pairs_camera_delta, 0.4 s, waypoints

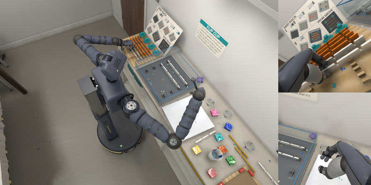R 394 -1 1218, -28 13 95, 91 -29 30, 18, tips 15 30 124, 23 63 126, 6 63 126, -10 40 66, -21 39 60. L -75 -434 1681, 23 38 90, -85 52 0, 2, tips 15 -38 124, 24 -54 125, 7 -55 125, -10 -41 63, -21 -39 57. Base. Camera 1274, 0 -50 -87

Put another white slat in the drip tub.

R: position x=+0 y=+0 z=+0 grip=+1 thumb thumb_x=+0 thumb_y=+0 thumb_z=+0 index index_x=+0 index_y=+0 index_z=+0 middle middle_x=+0 middle_y=+0 middle_z=+0 ring ring_x=+0 ring_y=+0 ring_z=+0 little little_x=+0 little_y=+0 little_z=+0 | L: position x=+1 y=-9 z=-16 grip=-2 thumb thumb_x=+1 thumb_y=-11 thumb_z=-3 index index_x=-1 index_y=+7 index_z=-2 middle middle_x=+0 middle_y=+4 middle_z=-2 ring ring_x=+0 ring_y=-1 ring_z=-5 little little_x=+0 little_y=-1 little_z=-4 | base forward=+0 left=+0 turn_left=+0.0
